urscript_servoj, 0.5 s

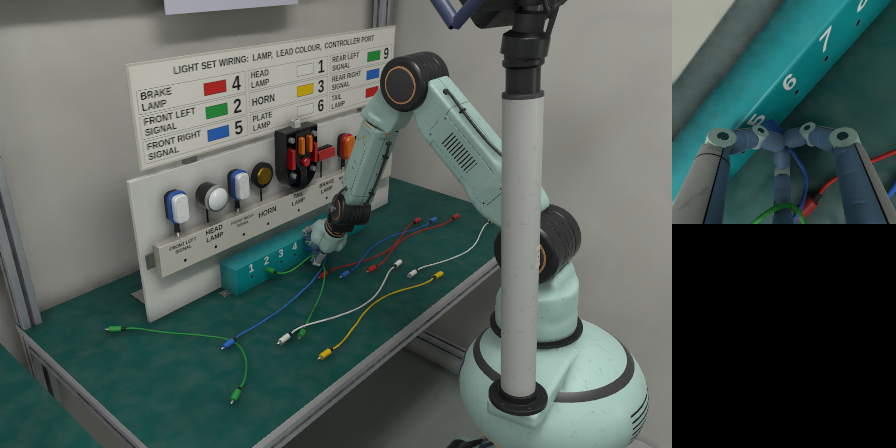R joints 3 35 117 -150 24 -40, 555 -84 35, 61 -24 -76, -79 -18 -58, 2, tips 0 -7 129, 8 3 134, -10 3 134. Torso joints 254. Base. Camera -292 937 774, 54 -71 -44, -79 -62 2
servoj([0.0558, 0.6132, 2.0487, -2.6257, 0.4105, -0.7022])
rq_move(252)
set_thumb([0.000, -0.007, 0.129])
set_index([0.008, 0.003, 0.134])
set_middle([-0.010, 0.003, 0.134])
set_torso([0.254])
set_base([0.000, 0.000, 0.0000])

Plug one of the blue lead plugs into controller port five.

servoj([0.0578, 0.6065, 2.0764, -2.6591, 0.4374, -0.6679])
rq_move(255)
set_thumb([0.000, -0.006, 0.128])
set_index([-0.003, -0.002, 0.125])
set_middle([0.002, -0.001, 0.125])
